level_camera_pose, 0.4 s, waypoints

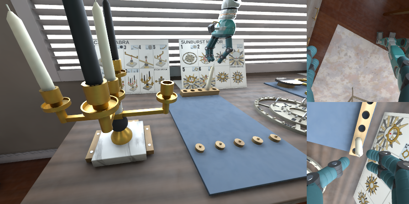R 288 88 553, -1 100 0, -46 -1 89, 27, tips 0 -22 145, 12 22 146, -12 22 147. L -452 -119 -257, 0 100 0, 83 0 56, 126, tips 0 75 145, 12 -74 147, -12 -74 147. Base. Head -34 30. Camera 278, 0 50 87, 100 0 0
R572522388499600500454499589027t500500500i500500500m500500500 L387470186500600500583500556126t500500500i500500500m500500500 B500500500 E500500

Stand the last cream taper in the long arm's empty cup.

R572541388500600500455500589027i500501500
